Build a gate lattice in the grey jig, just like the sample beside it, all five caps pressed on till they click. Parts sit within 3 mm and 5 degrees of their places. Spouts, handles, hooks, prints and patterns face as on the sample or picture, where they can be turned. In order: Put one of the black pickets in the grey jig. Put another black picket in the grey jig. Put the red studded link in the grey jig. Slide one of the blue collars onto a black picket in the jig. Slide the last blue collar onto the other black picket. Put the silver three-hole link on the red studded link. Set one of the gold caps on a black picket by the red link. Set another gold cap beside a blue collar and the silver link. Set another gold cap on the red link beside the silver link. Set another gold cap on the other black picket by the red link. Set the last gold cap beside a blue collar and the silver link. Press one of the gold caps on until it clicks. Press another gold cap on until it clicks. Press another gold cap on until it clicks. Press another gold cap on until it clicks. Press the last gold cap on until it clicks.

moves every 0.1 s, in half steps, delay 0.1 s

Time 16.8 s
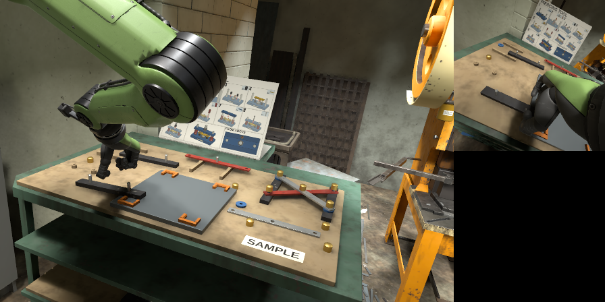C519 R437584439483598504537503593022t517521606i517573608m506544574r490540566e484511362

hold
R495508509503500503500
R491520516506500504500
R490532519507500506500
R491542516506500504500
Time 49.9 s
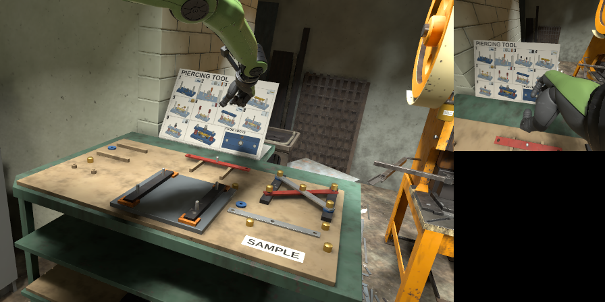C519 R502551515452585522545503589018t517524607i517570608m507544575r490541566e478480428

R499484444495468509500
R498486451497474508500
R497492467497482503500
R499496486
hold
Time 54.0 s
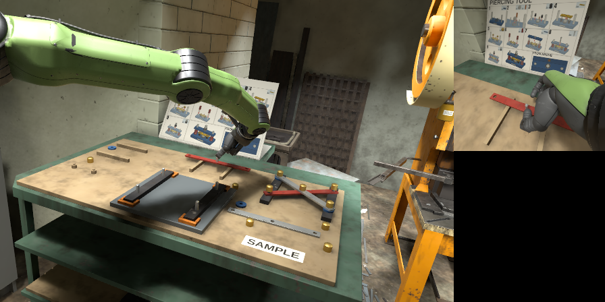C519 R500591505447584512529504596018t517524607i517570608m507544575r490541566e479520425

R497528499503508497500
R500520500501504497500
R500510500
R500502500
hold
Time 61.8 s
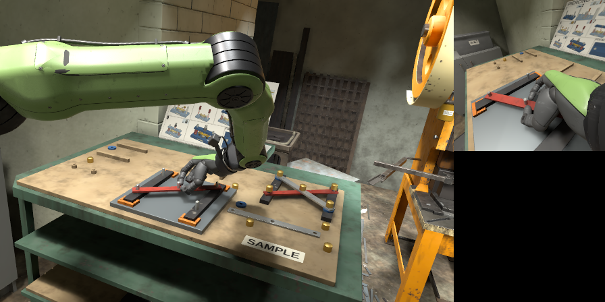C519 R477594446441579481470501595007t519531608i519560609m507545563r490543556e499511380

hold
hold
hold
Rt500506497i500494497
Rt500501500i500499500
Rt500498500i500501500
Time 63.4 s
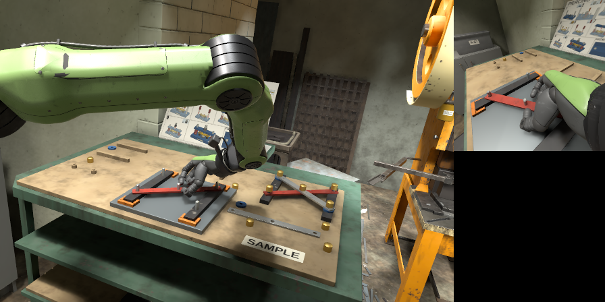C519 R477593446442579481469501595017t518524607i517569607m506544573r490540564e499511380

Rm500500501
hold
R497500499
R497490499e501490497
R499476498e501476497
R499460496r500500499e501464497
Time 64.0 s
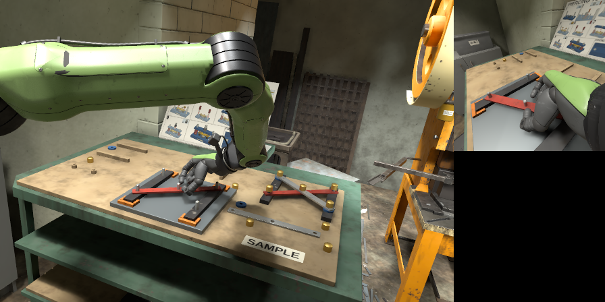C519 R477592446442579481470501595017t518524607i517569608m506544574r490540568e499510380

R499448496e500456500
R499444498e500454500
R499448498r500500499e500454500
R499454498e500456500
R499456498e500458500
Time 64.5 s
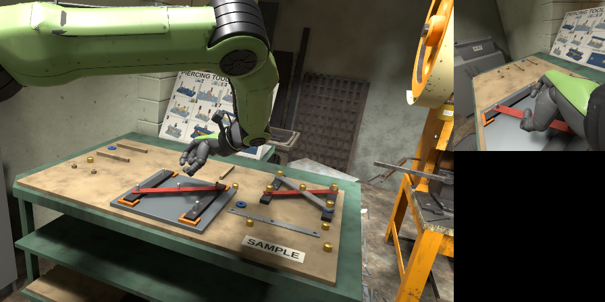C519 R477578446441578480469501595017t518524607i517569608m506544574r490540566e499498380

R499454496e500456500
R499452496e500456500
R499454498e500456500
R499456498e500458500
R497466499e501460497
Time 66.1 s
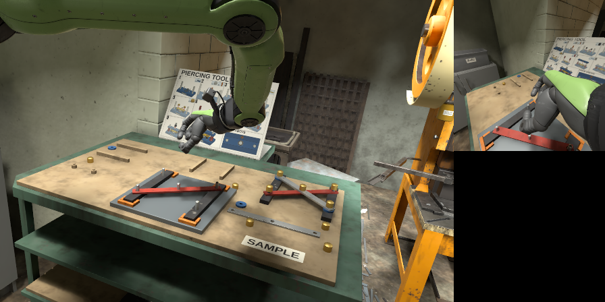C519 R473565450439579502481483597022t517521607i517573608m506544574r490540566e501489370

R466508539535532501500
R472506539532536500500
R480506540529538497500
R487506542524540495500
R494506545519542494500
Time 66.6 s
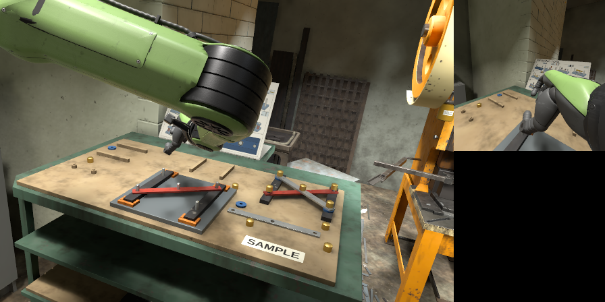C519 R465566462447572545510453588023t517521607i517573608m506544574r490540566e497516353

R507508549515546494500
R517508554510546492500
R524510555502546488500
R529510562496544489500
R531510567489540489500
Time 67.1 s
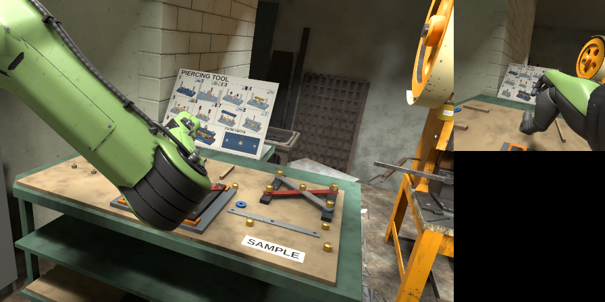C519 R469568476477569569540442571023t517521607i517573608m506544574r490540566e480547353

R530508574483536490500
R518504583475530491500
R503498589469522493500
R475500588469510497500
R446504580470498501500
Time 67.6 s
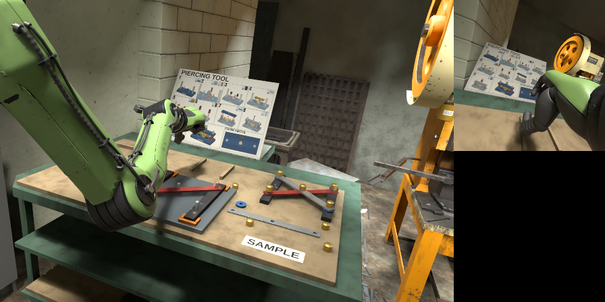C519 R475571497504581558556450566023t517521607i517573608m506544574r490540566e459565381

R424510563473488502500
R412516548475482501500
R403520537479478502500
R398520530482476503500
R396520526485474500500
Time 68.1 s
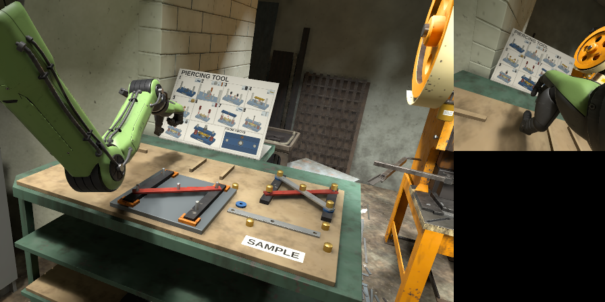C519 R453574513497593536547469583023t517521607i517573608m506544574r490540566e438565406

R396516524487472499500
R392516521488468496500
R393514519490464491500
R402514518492462486500
R419514517497462482500
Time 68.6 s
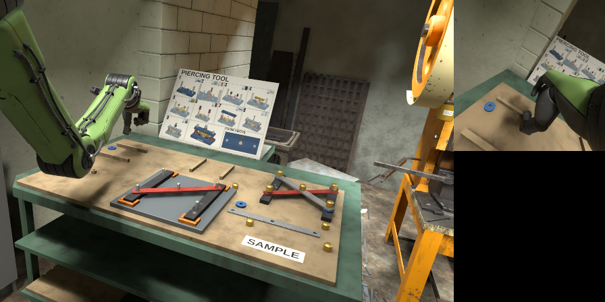C519 R425579518492597522520480596023t517521607i517573608m506544574r490540566e420563415

R448520514500470483500
R471526509503480486500
R489516504
R498506501
R500500500500500500500
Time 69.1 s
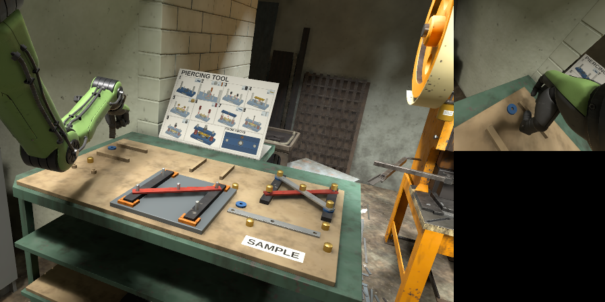C519 R412584521501598521495479598023t517521607i517573608m506544574r490540566e412561417

hold
R498502501498500501500
R492510507487498501500
R484522513477494501500
R481534516475494501500
R480544514477494501500
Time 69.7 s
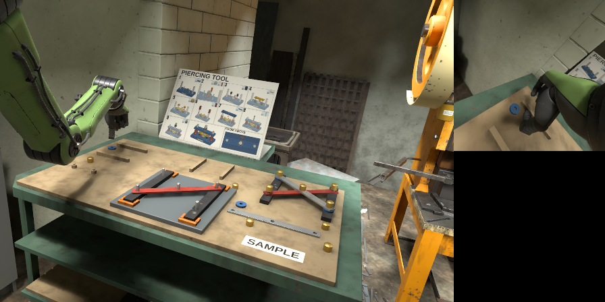C519 R411587522500599512492488599023t517521607i517573608m506544574r490540566e412558421

R488546507485496500500
R496544500
R499534498
R500522500
R500510500
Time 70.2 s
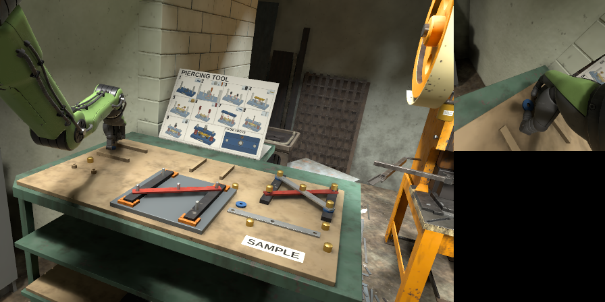C519 R408599523500600500490500599023t517521607i517573608m506544574r490540566e412553427

hold
hold
R500500500
R500502500t500504500i500496500
R500504500t500505500i500495500
R500508500498502501500i500495500
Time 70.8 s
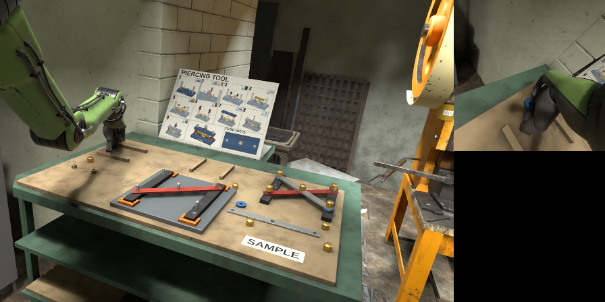C519 R408600524500600500490500599021t517521607i517572608m506544574r490540566e412553426

Rt501503500i501495500
hold
Rt501502500i501495501
Rt501502500i500500501
Rt500500499i500499499m500500499
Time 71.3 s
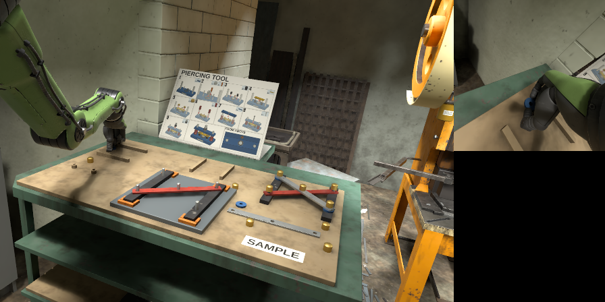C519 R408600524500600500491500600013t517526607i518565607m506544574r490540566e412553427

Rt500502498i500497498m500500497r500500498
R500506500i500497499r500500497
Rt500503500i500496500m500500497r500500497
Rt500503499i501495499m500500497r500500497
Rt500504499m500500497r500500497
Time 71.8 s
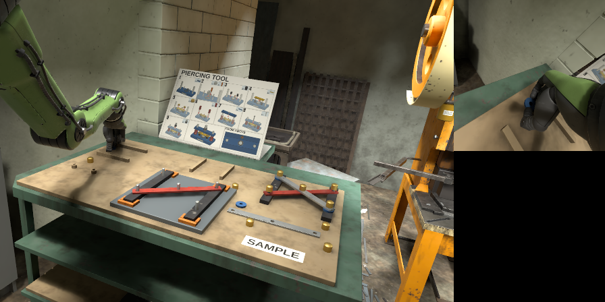C519 R408601524500600500491500600012t518527606i518565607m506544571r490540563e412553427

R500504500i501494498m500500497
R500498500t500505498i501493498m500500497r500501498e499494498
R500484500e499480498
R500466500t500508497i502491497m500500497r500501498e500466500
R500452500e500460500
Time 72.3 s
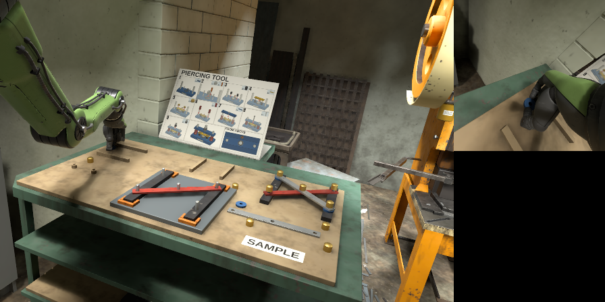C519 R408599524500600499491501600012t518527607i518565608m506544567r490541560e412551427

R499448498i501491496m500501498r500501497e500460500
R500454500e499460498
R498462501e500460500
R500462500e500460500
R500458500e500460500
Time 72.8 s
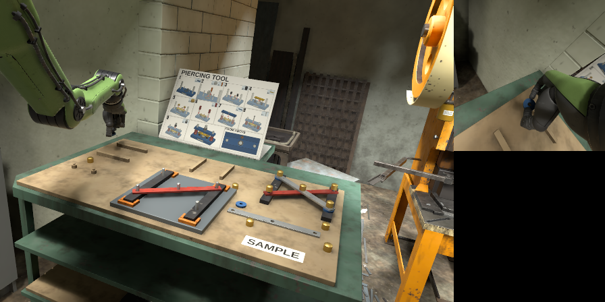C519 R408587524500600500491500600012t518527607i518564608m506545564r490542556e412540427

R499460498e500462500
R500462500e500462500
R498464501e500462500
R500464500e500462500
R500470500e499462498
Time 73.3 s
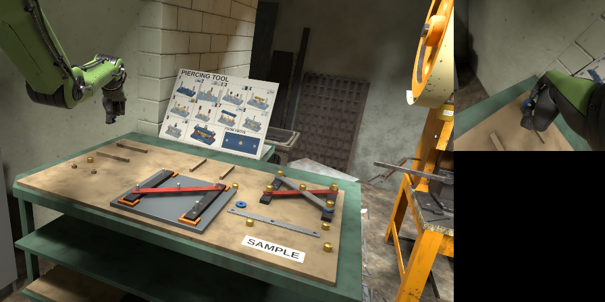C519 R408576524500600500490500600012t518527607i518564608m506545564r490542556e412529427

R500484500e500470500
hold
hold
hold
hold
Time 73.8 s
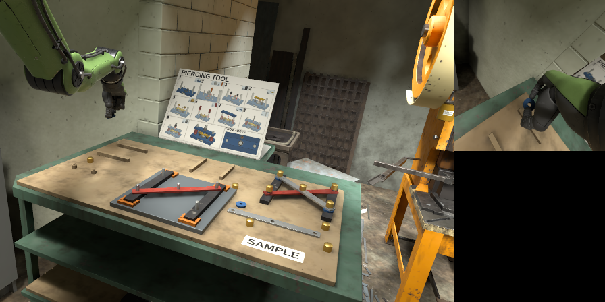C519 R408572524500600500491500600012t518527607i518564608m506545564r490542556e412523427

hold
B500500494
B500500479
R502498499 B500500461
B500500447
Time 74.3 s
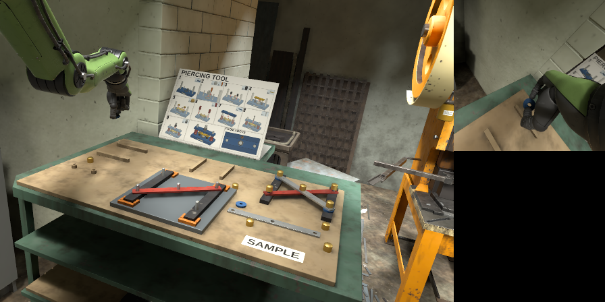C519 R415572522500600499495501600012t518527607i518564608m506545564r490542556e414523426

R503500497 B500500443
B500500448
B500500462
R496498501 B500500481
R497498503
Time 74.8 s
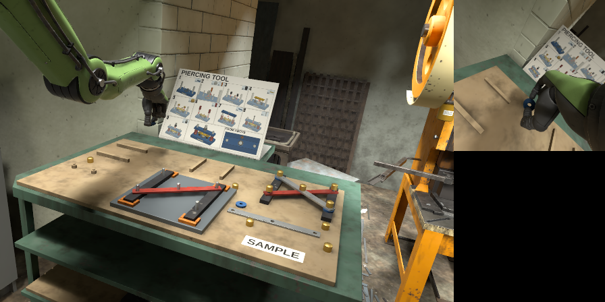C519 R445572511500600500513500599012t518527607i518564608m506545564r490542556e427523416

R497500503
hold
Rt499508496i502491496m500500499r499501499
hold
hold
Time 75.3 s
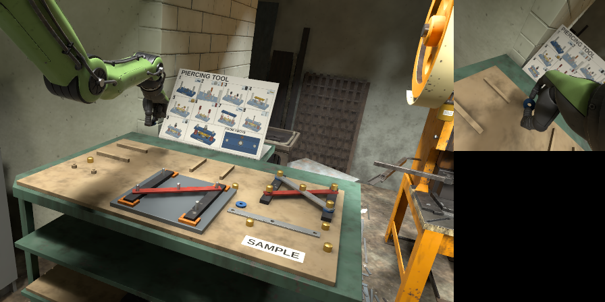C519 R444572512499600500512500599012t517527607i518564608m506545563r490543556e427523416

hold
R506502483501508504500
R512506461505518507500
R521512438506524509500
R532516423504528509500
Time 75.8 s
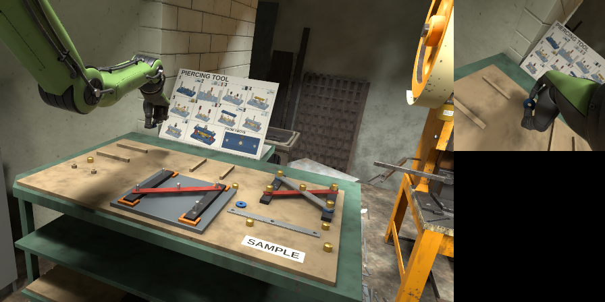C519 R446573506496600502521499598012t517527607i518564608m506545563r489543555e427527412

R537522410501528508500
R541526404500528506500
R543526401498528505500
R540524400498528505500
R537524408499526503500
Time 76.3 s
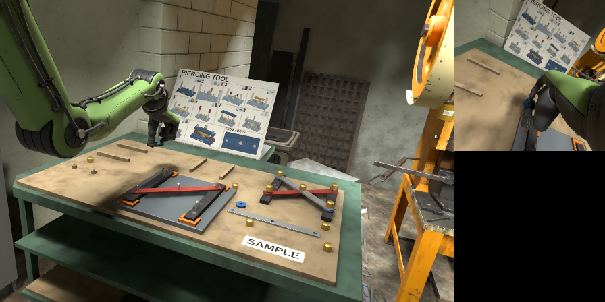C519 R456579481490599505547500589012t517527607i518564608m506545563r489543555e429541390

R530528419501522502500
R519532450501514502500
R508534477501506502500
R504522494
R502508499
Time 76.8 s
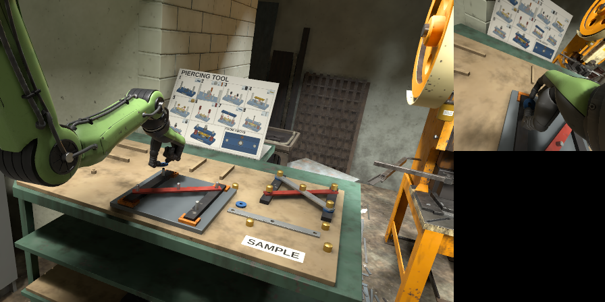C519 R462587466489599507559501581012t517527607i518564608m506545563r489543555e431546373

R500500500500500500500
hold
R500500500501502502500
R501500502504510505500
R503500501506518510500
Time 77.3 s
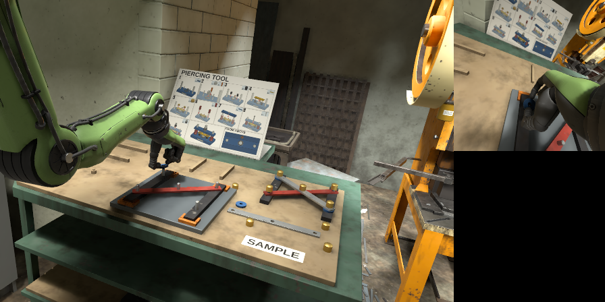C519 R462587466488599508560501580012t517527607i518564608m506545563r489543555e431546372

R502500499510522513500
R502500499510522513500
R501500497510522513500
R501500497510520513500
R500500500506512509500
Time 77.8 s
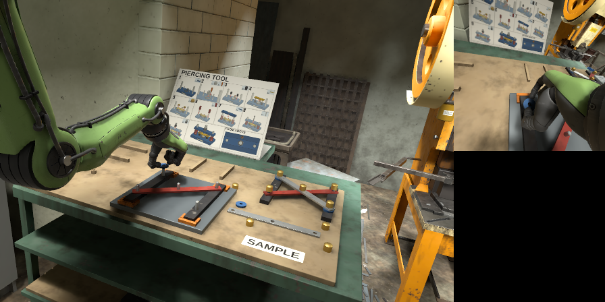C519 R462587467479596520575503566012t517527607i518564608m506545563r489543555e432546370

Rt502508496
R501498502500500500500
hold
hold
hold
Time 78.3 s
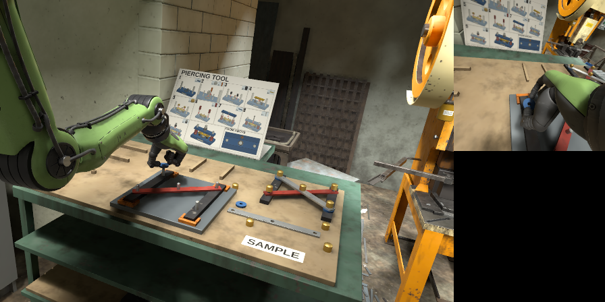C519 R462587467477595522577504564012t518527607i518564608m506545563r489543555e432546370

R501500497503502501500
R501502497503504501500
R499508498
R499512498
R499518498500500500500
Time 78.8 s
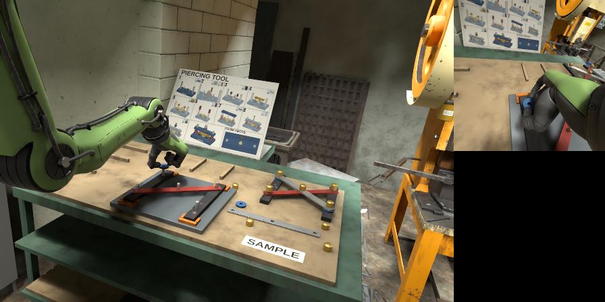C519 R462588467477594523578503563012t518527607i518564608m506545563r489543555e432547369

R500522500
R500522500
R500520500
R500512500
R500504500
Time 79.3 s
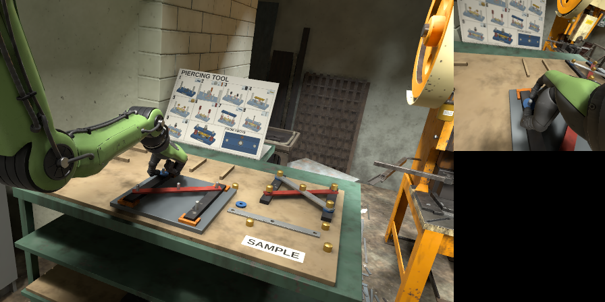C519 R462594466477594523578504563012t518527607i518564608m506545563r489543555e431547369

hold
R500500500500500500500
hold
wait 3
Rt499508496i501490495
hold
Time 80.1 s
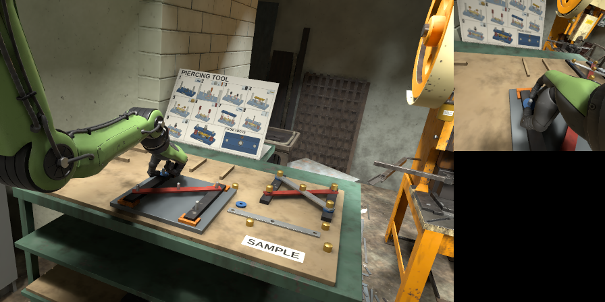C519 R462594467477594524578503563012t518527607i518564608m506545563r489543555e431547369

hold
Rt500504498i501495498
Rt501500500i501500500
Rt500498500i500502500
Rt500497500i500503500
Rt499495500i499504500
Ri499506500m500499505r500498504
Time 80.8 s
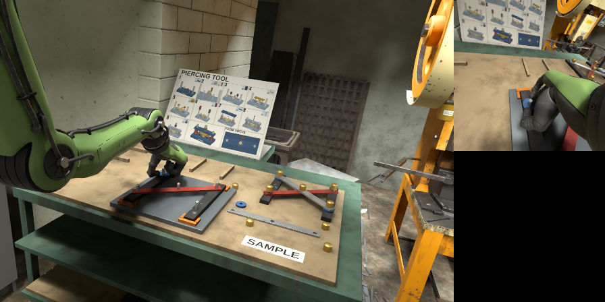C519 R462594467477594524578503563015t518525607i518566608m506545563r489543555e431547369

Rt499497499m500498507r501497506
Rt499499499i499503499m500499507r501498508
Rm500500506
Rr500500504
Rm500501503
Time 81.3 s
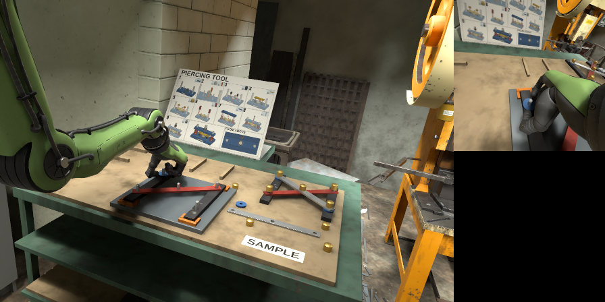C519 R462594467477594524578503563021t517521606i517572608m506543571r490540564e431547369

hold
Rm500500501r500500501
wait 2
R500482500
R500464500
R500456500500502500500
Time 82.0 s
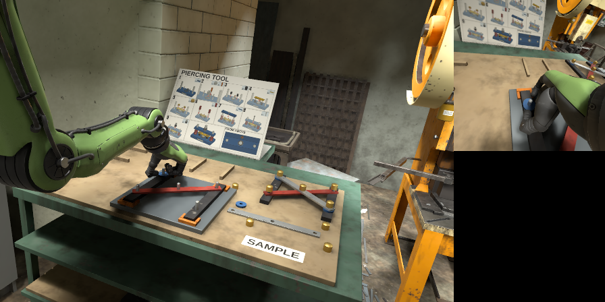C519 R462592467477594524578503563021t517521606i517572607m506543574r490540566e431547369

R500458500
R500474500
hold
hold
hold
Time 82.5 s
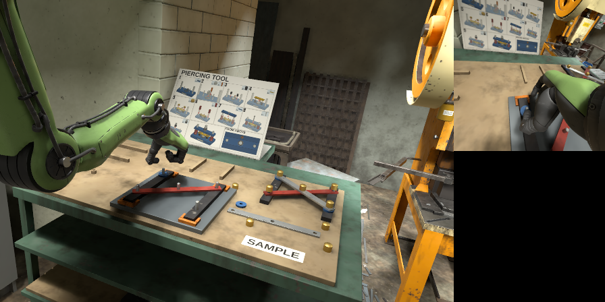C519 R462584466477594524579503562021t517521606i517572607m506543574r490540566e432547369

Rt504502501i500503502m500500501
Rt526516503i499518508m499499515r500499507
Rt544535496i501546505m497529545r498508533
Rt544552482i505556494m497582543r495550553
Rt521558470i510547482m499601511r492593529
Rt497549470i509524484m501573484r493592494
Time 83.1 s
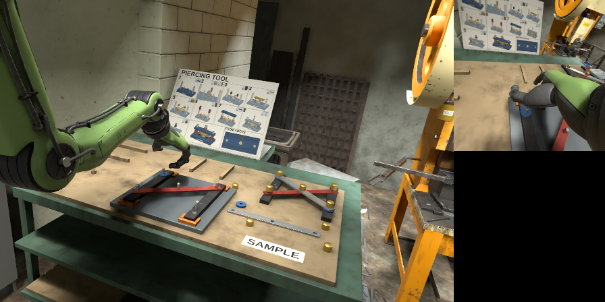C519 R462584466477594524578503562034t568564599i519627610m503599627r485569617e432547369

Ri505510491r498554477
Rt492510492i501500501m500506495r501514490
Rt497493506i494478519m499478513r501495504
Rt493478513i491445530m499430515r502456520
Rt483465513i492420522m502405480r505414502
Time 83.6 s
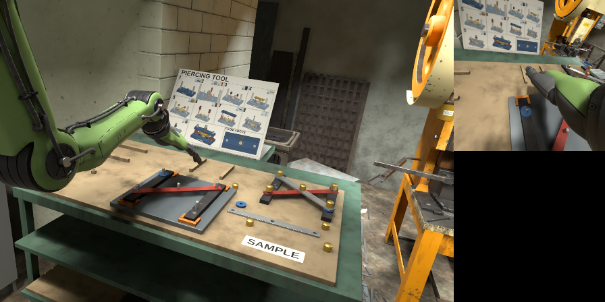C519 R462584466477594524578503562018t559597579i522629612m503632618r483636606e432547369

Rt470458502i497436507m503427454r507414463
Rt471464496m503470457r506449450
Rt481478496i500489498
Rt492491496i500495499m500499493
Rt496496497i500495499r500500494
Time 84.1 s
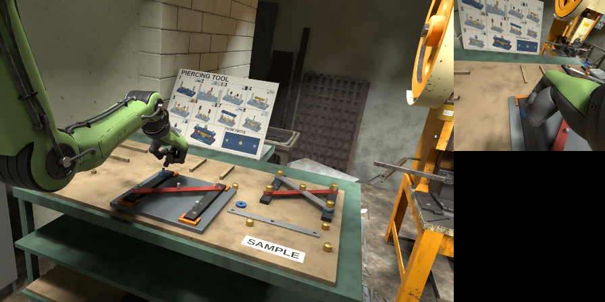C519 R462584466477594524578503562000t524547583i516554626m506544577r490540571e432547369

R507498497501504502500i501494498
R522494491503512503500
R542490481503520503500
R560492472501524502500
R576494463500526500500i500499500
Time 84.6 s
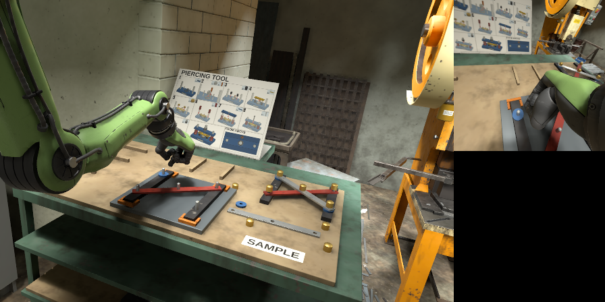C519 R469583464478594528585504553000t521544581i517547624m506543574r490540566e435546367

R587496459499526496500
R593498459496524495500i500501500
R593498459493522494500i500501500
R595498458493522494500
R594498456493524494500
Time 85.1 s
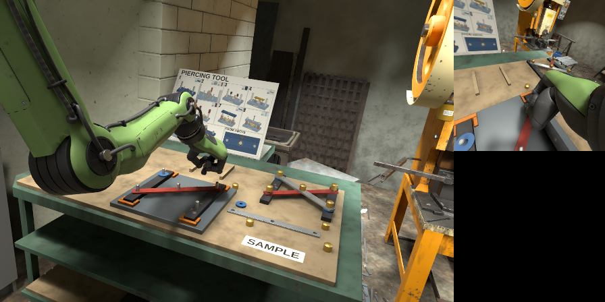C519 R493582453488595529595502532000t521544581i518546624m506543574r490540566e450542361

R589500458495522493500i500502501
R581506461496520495500
R559516470497514497500
R529526486
R509526494498500501500
